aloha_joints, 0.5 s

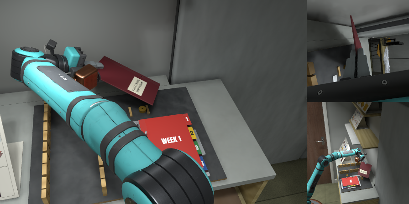R joints 13 30 72 -65 90 -162, 857 -397 958, -31 -86 -41, -20 -36 91, 2. Base. Camera 294 136 1572, 38 -59 -71, -81 -58 5
[0.233, 0.531, 1.257, -1.133, 1.577, -2.827, 0.02, 0.000, 0.000, 0.000]

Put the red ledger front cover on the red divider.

[0.239, 0.488, 1.278, -1.128, 1.576, -2.839, 0.00, 0.000, 0.000, 0.000]
